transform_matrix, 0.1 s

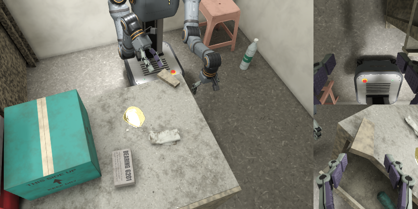R 536 -158 814, 81 27 -52, 52 -74 42, 70. L 596 97 598, 0 0 -100, 0 -100 0, 106. Camera 1212 -388 1590, -52 18 -84, 32 95 1
right matrix: 0.274 0.523 0.807 0.536 0.614 -0.741 0.272 -0.158 0.740 0.421 -0.524 0.814; gripper: 0.070
left matrix: 1.000 0.000 -0.002 0.596 0.000 -1.000 0.002 0.097 -0.002 -0.002 -1.000 0.598; gripper: 0.106

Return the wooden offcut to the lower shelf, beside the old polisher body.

right matrix: 0.404 0.500 0.766 0.547 0.488 -0.826 0.282 -0.152 0.774 0.260 -0.578 0.826; gripper: 0.073
left matrix: 1.000 0.000 -0.001 0.596 0.000 -1.000 0.001 0.097 -0.001 -0.001 -1.000 0.598
